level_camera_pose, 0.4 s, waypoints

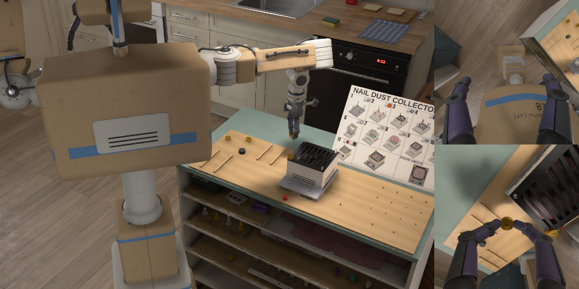R 263 1002 1536, -1 100 0, 14 0 -99, 19, tips 0 -18 146, 0 18 146. L -392 589 1429, 0 100 0, 98 0 22, 126, tips 0 75 146, 0 -74 147. Base. Camera 1148, -1 56 83, 100 2 0
R566750634499600500514500401019t500500500i500500500 L402647607500600500598500522126t500500500i500500500 B500500500

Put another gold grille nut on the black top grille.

R588746623500600500556500417005t500509497i500488496 B501501500
